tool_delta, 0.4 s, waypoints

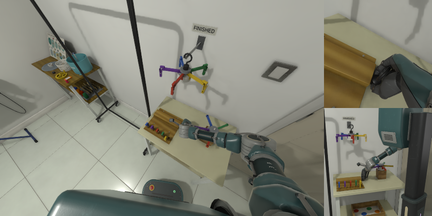R 154 773 394, -14 98 14, 58 -3 82, 21, tips 15 27 124, 21 63 126, 4 63 125, -12 58 122, -28 60 109. Base. Camera 788, 0 80 60, 100 0 0

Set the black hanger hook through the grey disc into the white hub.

R502501488500500500484t501514497i500491497m500495498r500500500l500499500 B500500500
